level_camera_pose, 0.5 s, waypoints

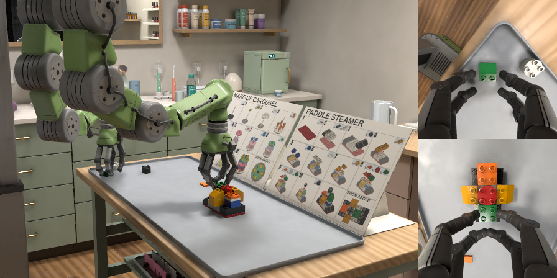R 27 452 1477, 1 100 0, -86 1 -52, 25, tips 18 -19 145, 18 22 146, -18 5 141, -18 -5 141. L -337 501 1779, 1 100 0, 35 0 94, 40, tips 19 28 147, 18 -28 146, -18 -28 147, -18 28 146. Base. Camera 1348, 0 21 98, 100 0 0
R507613619501600500414501448025t500500500i500500500m500500500r500500500 L416625695501600500535500594040t500500500i500500500m500500500r500500500 B500500500

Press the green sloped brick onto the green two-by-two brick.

R507612619501600500414501449032t500496500i500503500m500504501r500496501 L416626695501600500535500594010t500466486i500546478m500546478r500455479 B500501500
